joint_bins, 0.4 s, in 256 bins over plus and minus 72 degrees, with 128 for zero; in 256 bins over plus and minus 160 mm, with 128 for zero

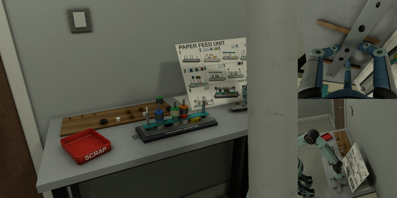R joints 37 42 97 10 34 -32, 399 -319 23, 1 0 -100, 97 -23 1, 50, tips 0 -28 148, 30 20 147, -30 20 146. Torso joints 271. Base. Camera -199 371 357, 89 -31 -34, -36 -93 -7

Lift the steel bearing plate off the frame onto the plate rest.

128 129 128 128 127 128 63 128 128 128 128 128 128 128 128 128 128 128 128 128
